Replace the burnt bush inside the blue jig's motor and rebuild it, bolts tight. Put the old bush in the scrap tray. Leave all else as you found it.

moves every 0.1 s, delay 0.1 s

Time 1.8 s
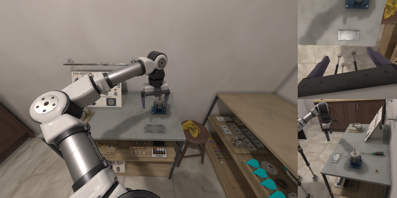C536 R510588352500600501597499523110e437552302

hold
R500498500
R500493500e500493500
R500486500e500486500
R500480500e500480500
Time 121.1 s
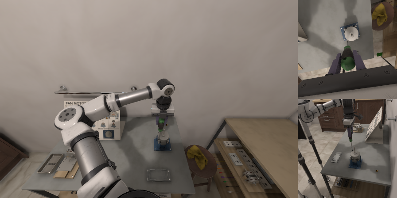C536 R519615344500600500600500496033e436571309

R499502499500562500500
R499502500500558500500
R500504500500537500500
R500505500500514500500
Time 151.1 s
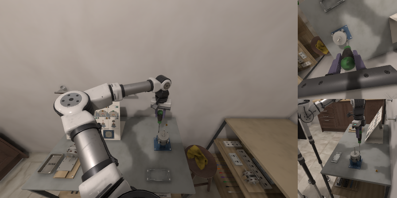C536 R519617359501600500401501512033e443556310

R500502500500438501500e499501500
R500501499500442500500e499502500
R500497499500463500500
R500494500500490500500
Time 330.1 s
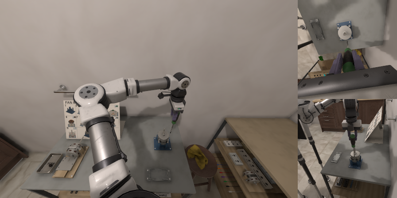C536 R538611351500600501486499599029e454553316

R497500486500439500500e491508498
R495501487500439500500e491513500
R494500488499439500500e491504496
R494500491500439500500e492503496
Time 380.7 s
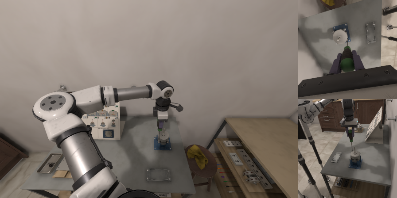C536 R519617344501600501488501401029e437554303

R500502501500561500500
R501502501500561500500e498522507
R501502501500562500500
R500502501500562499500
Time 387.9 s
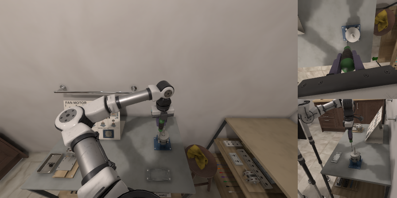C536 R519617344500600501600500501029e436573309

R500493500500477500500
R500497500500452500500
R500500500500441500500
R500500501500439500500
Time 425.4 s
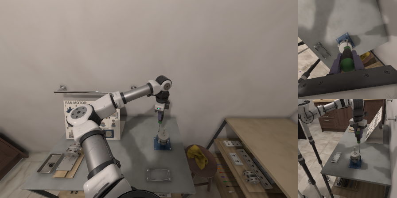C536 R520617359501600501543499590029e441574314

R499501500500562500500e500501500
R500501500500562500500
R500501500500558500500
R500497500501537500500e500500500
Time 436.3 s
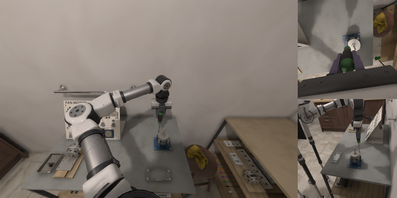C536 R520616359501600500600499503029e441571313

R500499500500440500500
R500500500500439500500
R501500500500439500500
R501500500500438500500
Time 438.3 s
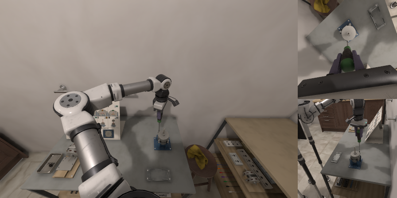C536 R519616359501600501469501405029e442556309

R500504499500463500500
R499504500500486500500
R500503500
hold
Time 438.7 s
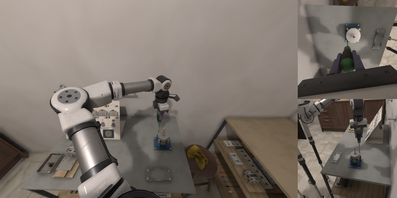C536 R519617359501600501523501403029e443552308

hold
R500502501500525500500
R500502501500550500500
R500502501500562500500
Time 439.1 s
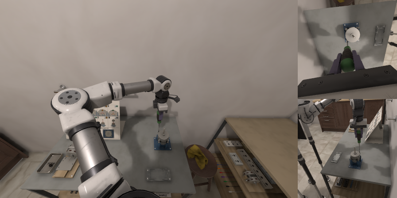C536 R519617359500600501501501400029e443553309

R500502501500563500500
R500502500500563500500
R500502500500563500500
R500502500500563499500
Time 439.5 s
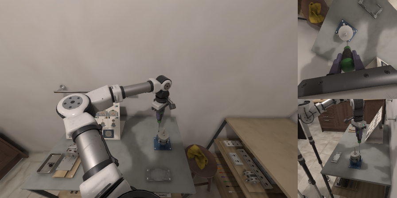C536 R520617359500600501423501437029e442560311

R500502500500563500500
R501502500500563500500e499519505
R501502500500563500500
R500501500500563500500
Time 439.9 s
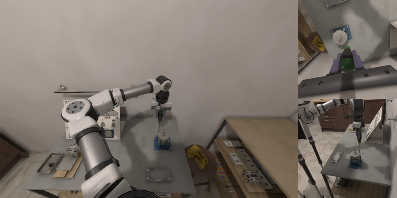C536 R520617359500600501402500521029e441566312

R500501500500564500500
R500501500500564500500
R500501500500563500500
R500501500500562500500
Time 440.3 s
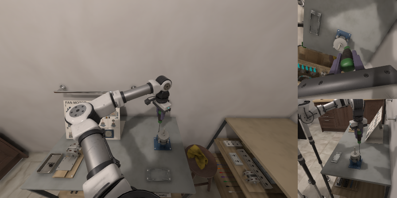C536 R520617359501600501456500590029e441571314

R500501500500562500500
R500501500500562500500e500500500
R500501500500562500500e500494499
R500501500500562500500
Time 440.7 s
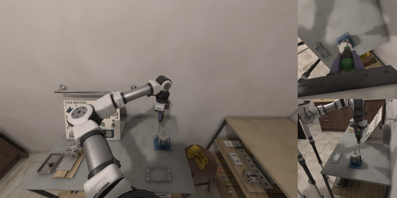C536 R520617359501600500543499590029e442574314

R500501500501562500500
R499501500500562500500
R499501500500558500500e499493498
R499497500500537500500
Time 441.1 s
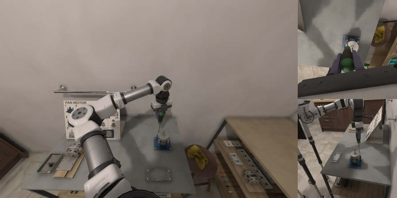C536 R520617359500600500597499523029e441575314

R500493500500510500500
R501494500500477501500
R501497500500452501500
R500499500500441500500
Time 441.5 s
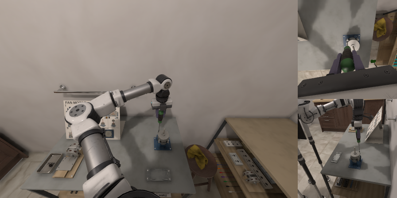C536 R520616359500600500597500525029e442571313

R500500500500439499500
R500500501500438500500
R500500500500438500500
R500499500500438500500
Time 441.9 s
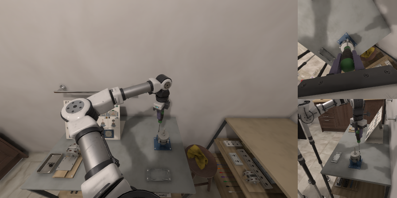C536 R520616359500600500542500591029e442565312

R500499500500438500500e501492498
R500500501500438500500
R500501501500438500500
R499500501500438500500
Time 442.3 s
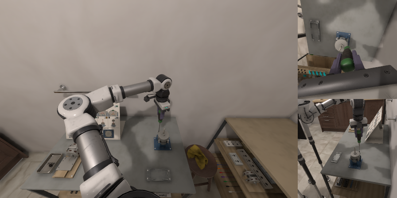C536 R520616359501600501455500589029e442561311

R499499500500438500500
R500499500500438500500e500498499
R500500500500438500500e500502501
R500501500500438500500e500500500
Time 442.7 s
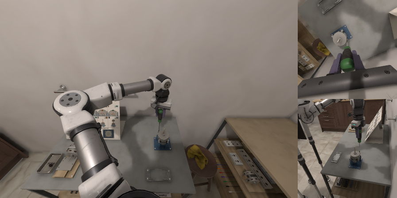C536 R520615359501600501402501521029e442556310

R499500500500438500500e502493498
R499500499499438500500e500503501
R499499500499438500500e500502501
R500500500500438500500e500504502
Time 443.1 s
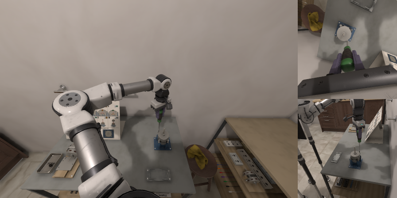C536 R519616359501600500423501436029e442556309

R500500500500438501500e500500500
R500502499500438500500
R500503500500442500500
R500504499499463500500
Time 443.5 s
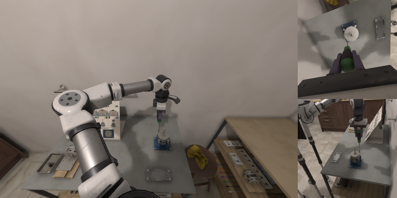C536 R519616359501600501501501400029e442555309

R500504500
R500503500500498500500
hold
hold
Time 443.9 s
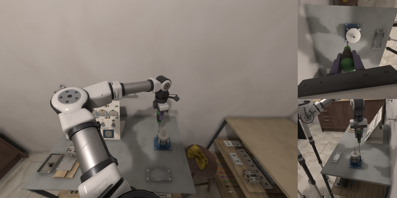C536 R520617359501600501523500403029e443552309

hold
R500502500500525500500e497511503
R500502501500550500500
R500502501500562500500
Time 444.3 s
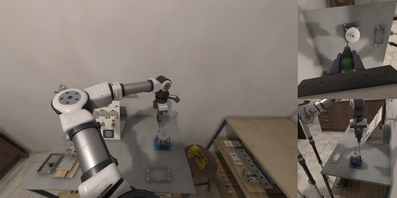C536 R519617359500600501501501400029e443554309

R500502501500563499500
R500502500500563499500
R500502500500563500500
R501502500500563500500
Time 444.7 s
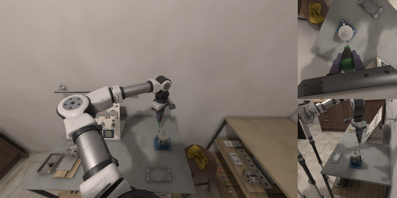C536 R520617359501600501423501437029e442561311

R500502500500563500500
R500502500500563499500
R500502500500563499500e499518504
R501502500500563500500
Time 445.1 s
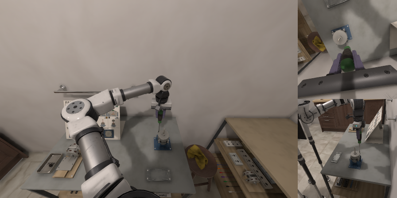C536 R520617359501600501402501521029e441566312

R501502500500563500500
R500502500500563500500
R500501500500563500500
R500501500500564500500
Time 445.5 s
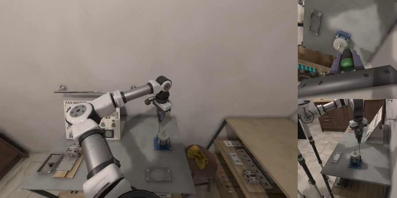C536 R520618359500600501455500589029e441571314

R500501500500563500500
R500501499500562500500e499499499
R499501500500562500500e497495497
R499501500500563500500
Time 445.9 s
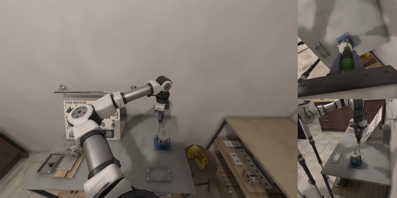C536 R520617359500600501543499590029e442573314

R499501500500562500500
R500501500500562500500
R500501500500558500500e499493498
R500497500500537500500
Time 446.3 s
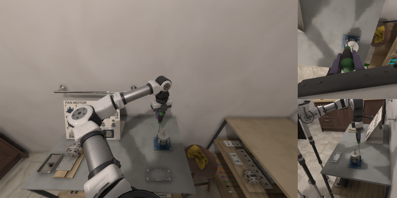C536 R520618359501600500597499523029e441575314

R500493500500510500500
R500494500500478501500
R500497500500453500500
R500499500500440500500
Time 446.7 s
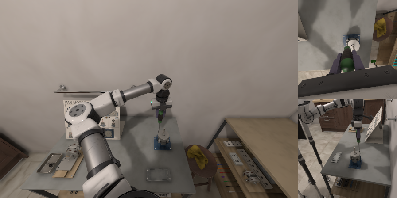C536 R520616359500600500597500524029e441571313

R500500500500438500500
R501500501500438500500
R501500500500438500500
R500499500500438500500
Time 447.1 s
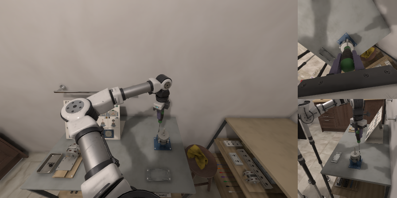C536 R520616359501600500542499591029e441565312

R500499500500438500500e500493498
R499500501500438500500
R500501501500438500500
R500500500500438500500
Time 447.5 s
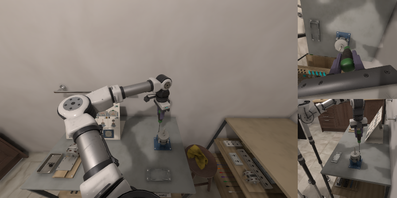C536 R520616359501600501455500589029e442561311

R500499500500438500500
R499499500500438500500e500496498
R499500500500438500500e499502500
R499501500500439500500
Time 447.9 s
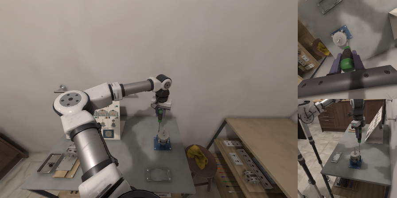C536 R520616359501600501402501520029e442556310

R499500500500438500500e501494498
R500499500500438500500e499506502
R500500500499438500500e499506502
R500500500499438500500e500500500
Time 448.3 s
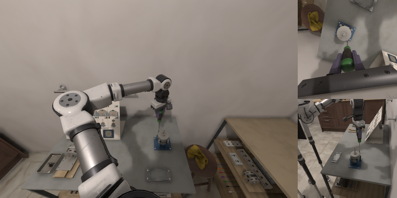C536 R520616359501600501423501436029e442556309

R500500500500438501500e500500500
R500501499500438501500
R500504499500442500500
R499504500500463500500
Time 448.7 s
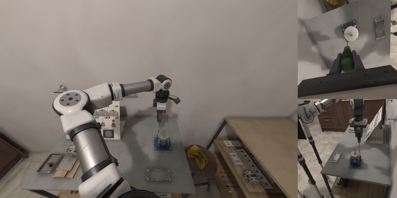C536 R520616359500600501501501400029e443555309

R500504500500486500500
R500503500
hold
hold
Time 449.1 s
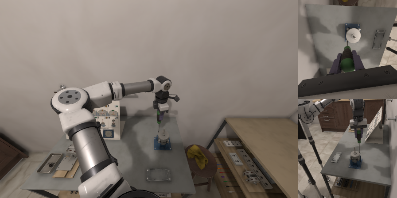C536 R520617359501600501523501403029e443553309

R500502500500524500500e497512503
R500503501500548500500
R500503501500558500500
R500503501500559500500
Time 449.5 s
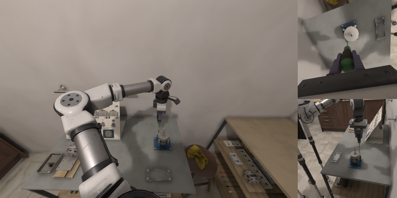C536 R520617359500600501481501402029e443556310

R500503500500560499500
R500503500500560499500
R500502500500560500500
R501502500500560500500
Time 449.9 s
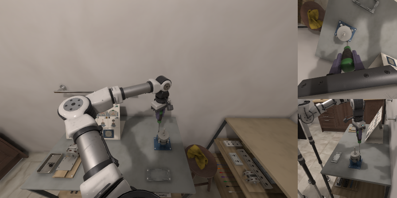C536 R520617359501600501420501441029e442562311

R501502500500560500500
R500502500500560500500
R500502500500560500500
R500502500500560500500
